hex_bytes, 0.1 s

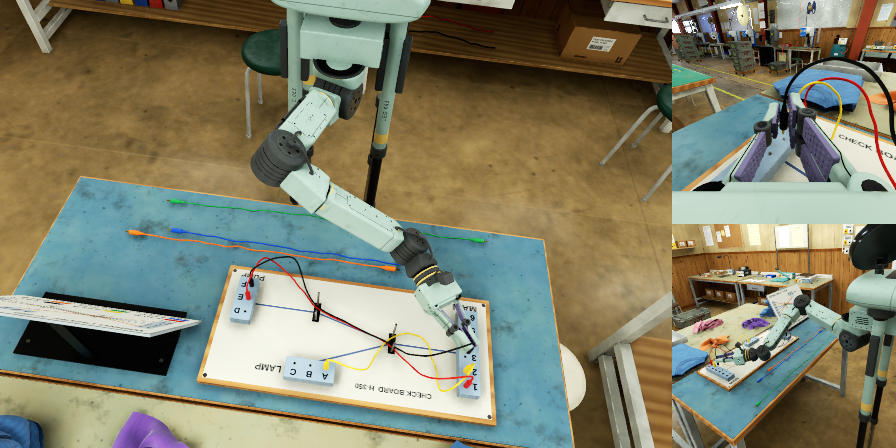R 333 962 385, 46 11 -88, -88 0 -47, 11. Base. Camera 1860, 4 82 58, 100 -5 0

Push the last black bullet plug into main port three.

7E4805806800800800FFB800800800
